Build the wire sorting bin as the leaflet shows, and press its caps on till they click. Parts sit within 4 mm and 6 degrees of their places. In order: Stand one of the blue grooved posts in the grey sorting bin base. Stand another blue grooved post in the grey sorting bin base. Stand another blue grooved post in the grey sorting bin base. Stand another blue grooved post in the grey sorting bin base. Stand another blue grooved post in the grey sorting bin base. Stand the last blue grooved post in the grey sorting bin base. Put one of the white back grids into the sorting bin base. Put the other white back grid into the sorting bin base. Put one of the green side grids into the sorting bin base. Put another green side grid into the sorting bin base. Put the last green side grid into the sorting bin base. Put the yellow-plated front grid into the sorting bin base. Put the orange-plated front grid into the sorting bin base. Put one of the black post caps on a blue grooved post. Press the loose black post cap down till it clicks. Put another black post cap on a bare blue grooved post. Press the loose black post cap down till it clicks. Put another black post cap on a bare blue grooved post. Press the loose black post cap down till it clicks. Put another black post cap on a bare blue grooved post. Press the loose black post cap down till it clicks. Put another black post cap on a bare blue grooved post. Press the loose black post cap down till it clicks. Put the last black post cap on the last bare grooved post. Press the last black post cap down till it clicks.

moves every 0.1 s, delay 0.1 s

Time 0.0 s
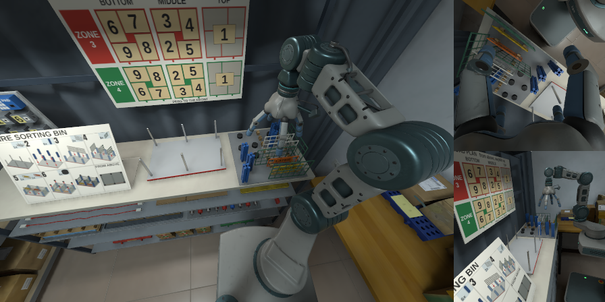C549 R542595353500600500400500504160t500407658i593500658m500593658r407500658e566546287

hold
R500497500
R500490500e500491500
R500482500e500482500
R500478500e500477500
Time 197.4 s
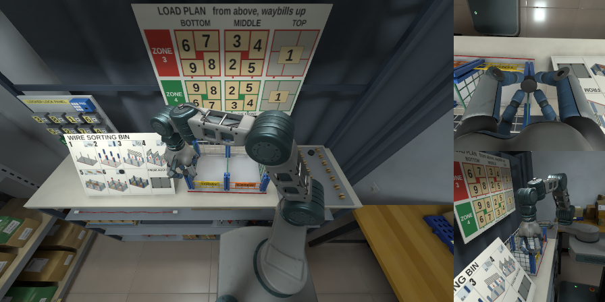C549 R455631336500600500429500570035t500472657i528500657m500527657r473500656e522558309

Rt500499501r499500501
Rt500503501i496500501m500497501r503500501
Ri496500500m500495500r504500500
Rt500505500i495500500m500495500r505500500
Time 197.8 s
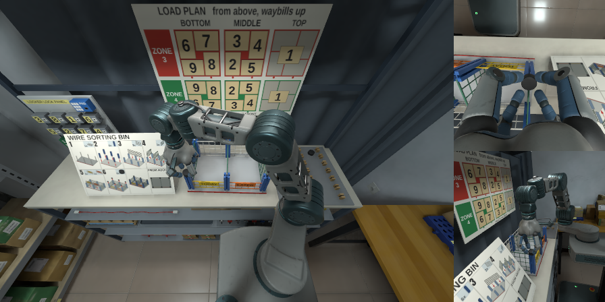C549 R455630336500600500429500570035t500473658i527500658m500527658r473500657e522558309

Rt500501500i499500500m500499500r501500500
Rt500504498i494500498m500494498r506500498
Rt500503500i497500500m500498500r503500500
Rt500504499i494500498m500493498r506500498
Rt500507497i489500495m500489495r511500495
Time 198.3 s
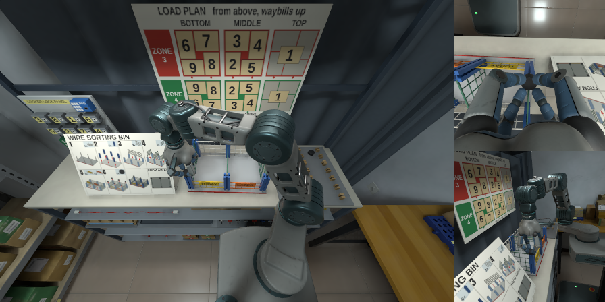C549 R455630336500600500429500570023t500479657i521500657m500521657r479500657e522558309

R500501500t500501499i498500499m500497499r502500499
R500506500t500498501i503500502m500504502r496500502
R500512499t500497502i502500502m500502502r497500502
R500517499t500501500i497500499m500497499r503500499
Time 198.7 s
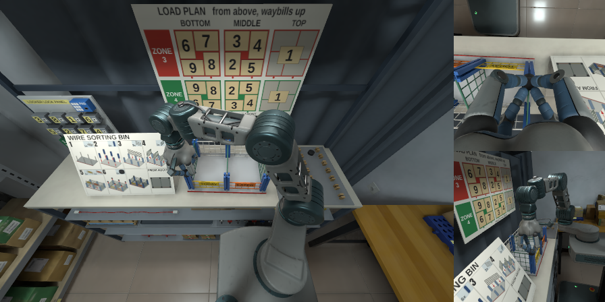C549 R455630336499600500429499570016t500481655i517500655m500516655r483500655e522558309

R500521500t500502499i496500498m500496498r504500498
R500522500t500503499i495500498m500495498r506500498
R500520500i493500497m500493497
R500511500t500504499i492500497m500492497r508500497
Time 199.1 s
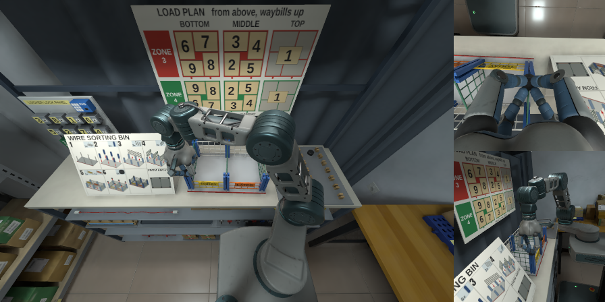C549 R455631336498600501429498570015t500482655i517500654m500516655r483500654e522558309

R500503500
R500501500t500501500i497500499m500497499r504500499
Rt500494501i505500501m500506501r495500501
Rt500490502i511500502m500512502r489500502
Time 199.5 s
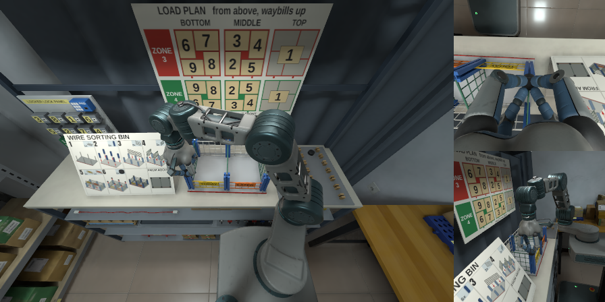C549 R455630336500600500429500570016t500481655i517500655m500516655r483500655e522557309

Rt500489503i513500503m500514503r487500503
Rr488500503
Rt500498501i504500501m500504501r495500501
R500506500r499500500e499504500
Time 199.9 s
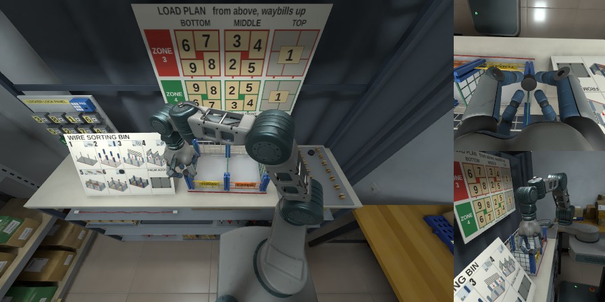C549 R455630335500600500429500570039t500471658i529500657m500529657r470500658e522557309

R500511500t500506500i495500500m500495500r506500500e499505500
R500509500r505500500e499505500
Rt500506500i495500500m500495500r505500500e500502500
Rt500502499i498500499m500498499r502500499
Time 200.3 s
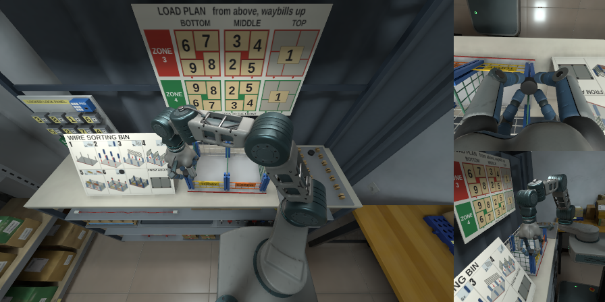C549 R455634335500600500429500570030t500475658i525500658m500525658r474500658e522559309

Rt500505497i493500497m500493497r508500497
Rt500509495i488500494m500487494r513500494
Rt500511495i486500493m500486493r515500493
R500498500m500486493
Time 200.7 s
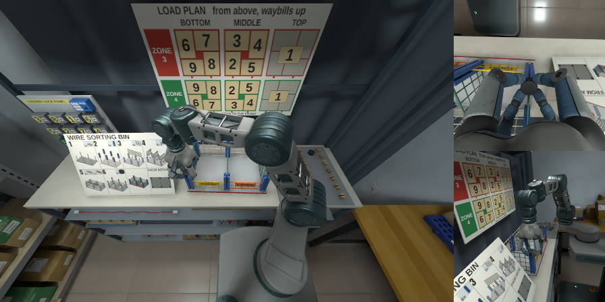C549 R455634335500600500429500570027t500477657i523500656m500523657r476500657e522559309

R500497500i487500494
Rt500511495i486500493m500486493r515500493
Ri485500493m500485493
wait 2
Rt500506498i493500497m500492497r508500497
Rt500501500i501500500m500501500r501500500
Rt500498500i502500500m500502500r498500500
R500497500t500496500i504500500m500504500r496500500
Rt500496499i504500499m500504499r496500499
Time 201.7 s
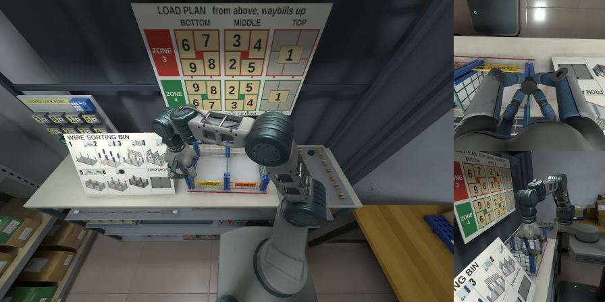C549 R455633335500600500429500570031t500474658i525500657m500525657r474500657e522559308

hold
Rt500498500i502500500m500502500
Rm500502501r499500501
R501495500t500499501i502500501m500502501r499500501
R502483500t500499500r499500501
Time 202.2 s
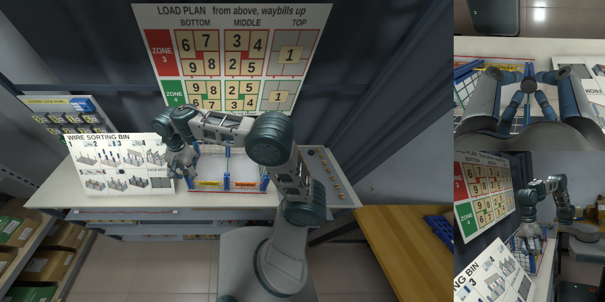C549 R455633335500600500429500570039t500471657i529500656m500529657r471500657e522559309

R513479504500501500500t500499500r499500500
R532486509499503500500
R548495513499504500500
R553499515500505500500m500501500
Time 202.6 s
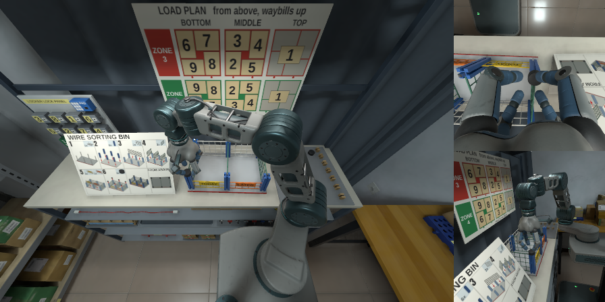C549 R464626338500600500431500572041t500470657i530500657m500530657r470500657e532555307

R553501515500505499500
R553502515500505499500
R554502515500505500500
R554502515500505500500
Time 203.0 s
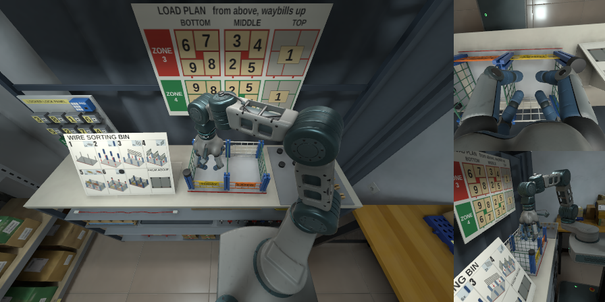C549 R484627343500600500435500576042t500470657i530500657m500530657r470500657e544552303

R553502515500505499500
R553503515500505499500
R553502515500505499500
R553502515500505500500
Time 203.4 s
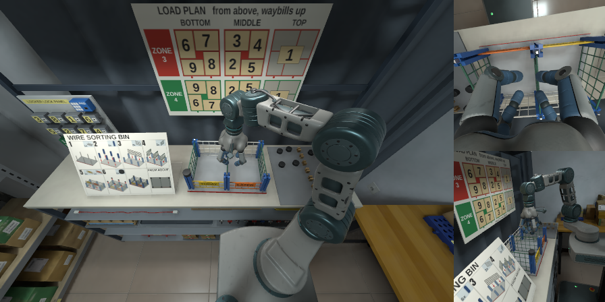C549 R507628349500600500441500581042t500470657i530500657m500531657r470500657e557550298

R553502516500505500500
R553502515500505499500
R553502515500506499500
R553502515500506499500
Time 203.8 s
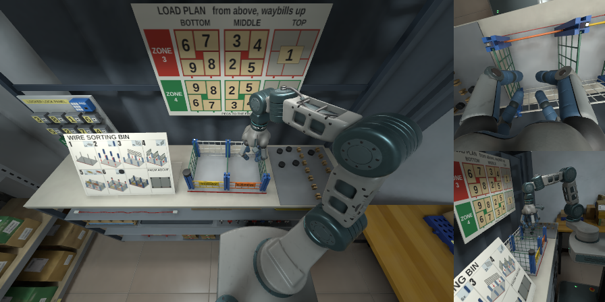C549 R532629356500600500448500585042t500470657i530500657m500531657r470500657e567549294

R553502516500505499500
R553502515500505500500
R552506515500505500500e514505504
R551512515501505499500e514509506
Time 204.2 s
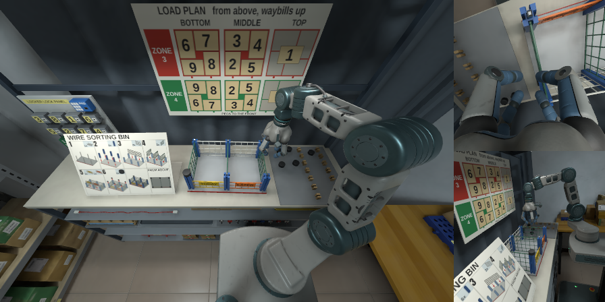C549 R552629362499600499454500589042t500470657i530500657m500531657r470500657e571549294

R544522512501504499500e511507509
R533534509501503500500e509508512
R520537507
R510532503500501499500
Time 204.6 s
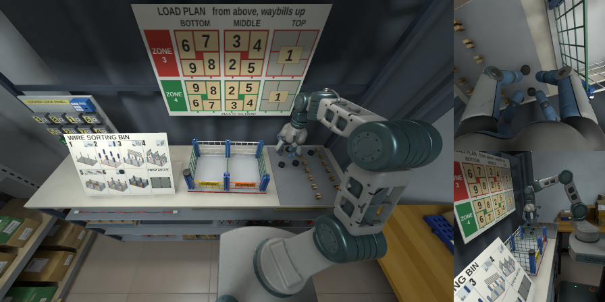C549 R571639367499600500459500591042t500470657i530500657m500531657r470500657e576553298

R502520500
R499509500
hold
hold
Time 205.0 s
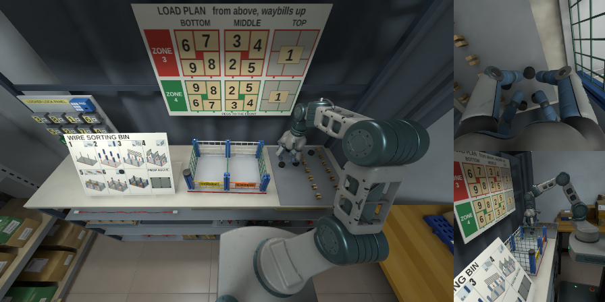C549 R574648367500600499460501592042t500470657i530500657m500531657r470500657e577555301

hold
hold
R500511500500501500500
R500522501500502500500
R500531501
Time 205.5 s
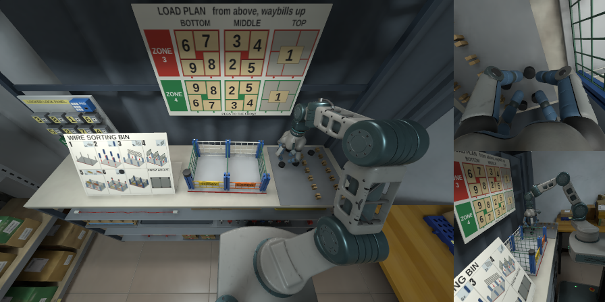C549 R574650368500600500460500592042t500470657i530500657m500531657r470500657e577555302

R500533500
R500528500
R500520500t500505500i496500500m500496500r505500500
R500511500
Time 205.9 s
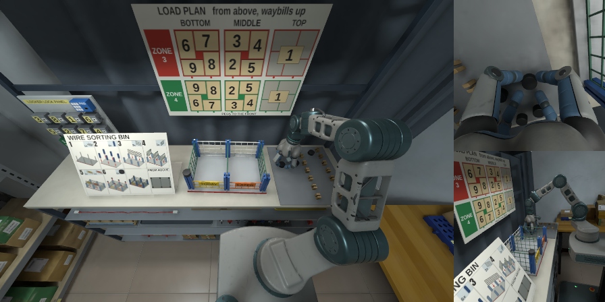C549 R574662368500600499462501592042t500470657i530500657m500531657r470500657e576559307

R500504500501499500500t500505500m500496500
R500500500t500505500i496500500m500496500r505500500
Ri496500500m500496500
Rt500501500m500496500r501500500
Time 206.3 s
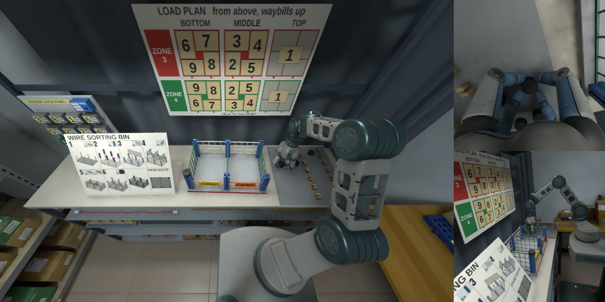C549 R574665368500600500461500592032t500476658i526500657m500526657r475500658e576559308

Rt500504498i494500497m500494497r506500497
R500498500t500508496i488500494m500487494r513500494
R500488500t500512494i483500491m500482491r519500491
R500475500m500483492
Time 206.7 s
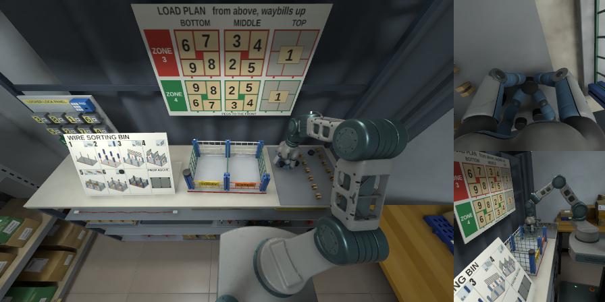C549 R574663368500600500461500592028t500477657i524500656m500524657r477500657e576559307

R499460499i484500493r517500492
R496451498
R486449494i485500493
R475454489
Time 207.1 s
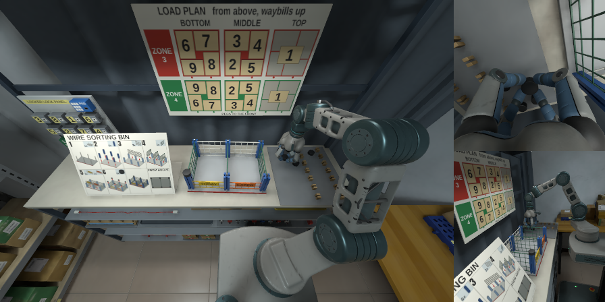C549 R572647367500600501461499592027t500478656i523500656m500524657r477500657e576554301

R463465483
R455476479
R451483478
R449486477
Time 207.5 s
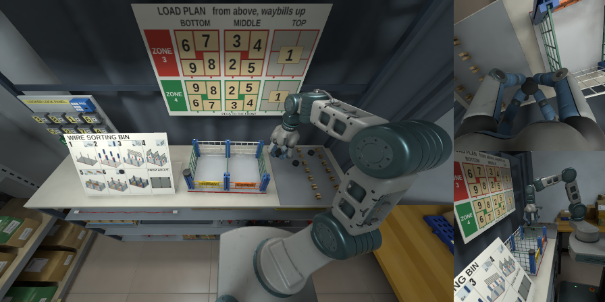C549 R554633359501600501461499592027t500478656i524500656m500524657r477500657e572549291

R449488477
R449490476
R449492477
R449495476
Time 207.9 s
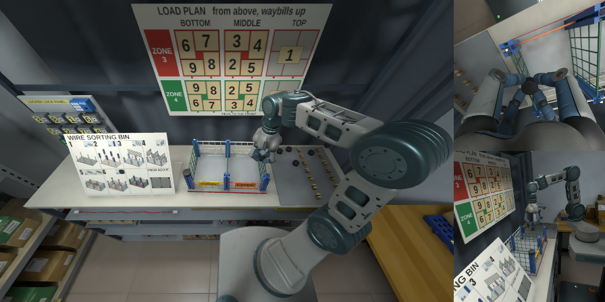C549 R535629350501600501461499592027t500478656i524500656m500524657r477500657e569548288

R448497476e486503504
R448499477
R450500477
R453500479
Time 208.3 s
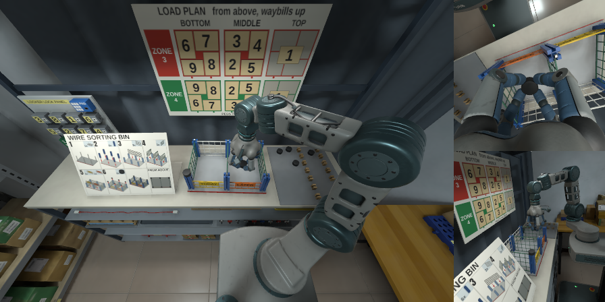C549 R512627341501600501461500592027t500478656i524500656m500524657r477500657e563548290

R463501483
R474500487
R486500493
hold
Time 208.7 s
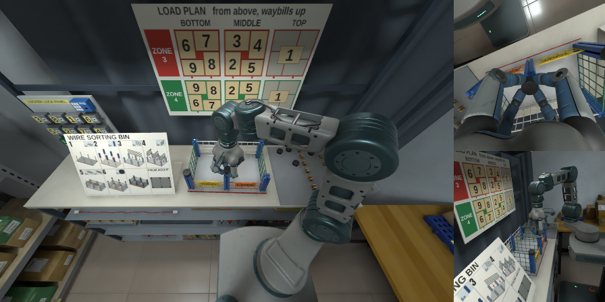C549 R498627334501600501461500592027t500478656i524500656m500524657r477500657e557549293

Rt500509496m500483492
hold
hold
hold
hold
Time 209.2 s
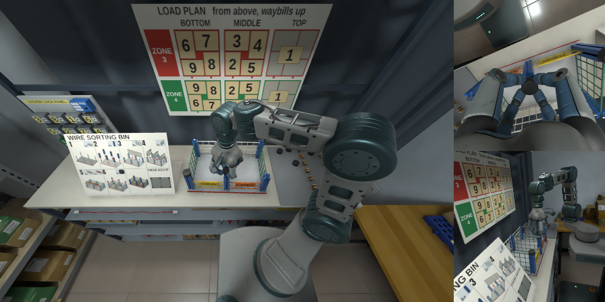C549 R498628334500600500461500592027t500478656i524500656m500524657r477500657e556549293

R500505500
R501509500
R501511500
R500509500
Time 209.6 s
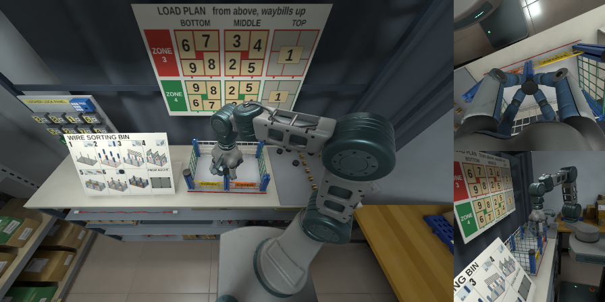C549 R498630334500600500461500592027t500478656i524500656m500524657r477500657e556549294

R500507500
R500506500t500507497i488500495m500487494r513500494
Rt500502499i496500498m500496498r504500498
Rt500499500i501500500m500501500r499500500
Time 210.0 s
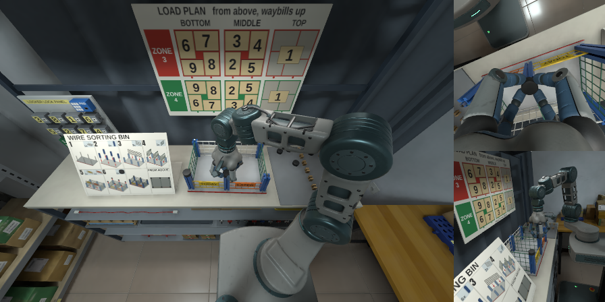C549 R498633334500600500461500592028t500477656i524500656m500524657r477500657e555549294

R500500500t500497500i503500500m500503500r497500500
Rm500503500
hold
R500499500m500501500
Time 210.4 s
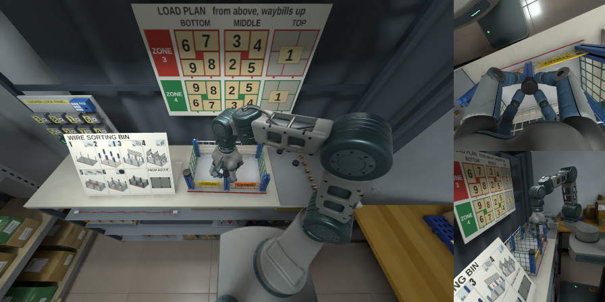C549 R498633334500600500461500592034t500474656i526500656m500527657r474500657e555549294

R500493500t500498500i501500500r498500500
R500488501499500500500t500498501i502500501
R500490501t500498501m500501501
Rt500498501
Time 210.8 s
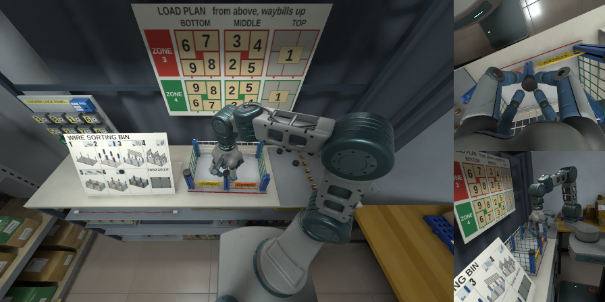C549 R498630334500600500461500592037t500472657i528500657m500528657r472500657e556549294

Rm500501500r499500500
Rt500505500i495500500m500495500r504500500
Rt500505500
Rt500505500i495500500m500495500
Rt500503500i496500500m500496500r504500500
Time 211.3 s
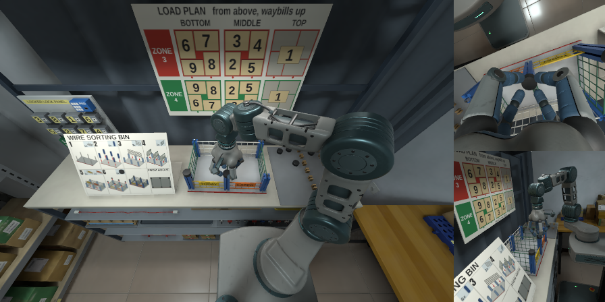C549 R498630334500600499461501592030t500476658i525500657m500525658r475500657e556549294

Rt500503499i496500498m500495498r504500499
Rt500502500i498500500m500498500r502500500
R500501500t500504499i494500498m500494498r505500498
R500506500t500500501i502500501m500501501r499500501
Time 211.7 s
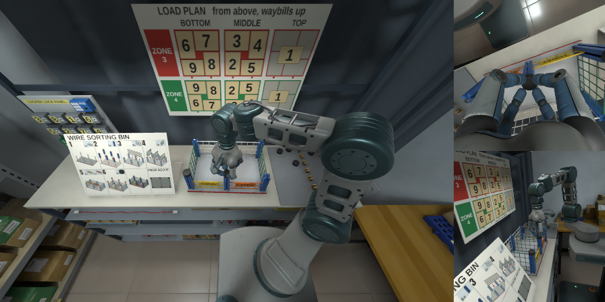C549 R498630334500600499461501592023t500478657i521500656m500521657r478500657e556549294

R500511500t500503498i497500498m500496498r504500498
R500515500t500504498i495500498m500495498r505500498
R500518500500500500500
R500517500m500495498
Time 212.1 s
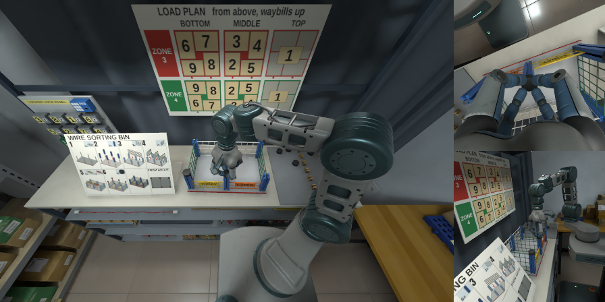C549 R498631334499600500461500592021t500480656i519500655m500519656r480500656e555549295

R500516500
R500508500
R500500500t500503499i497500499m500496499r504500499
R500499500t500501500i499500500m500499500r501500500
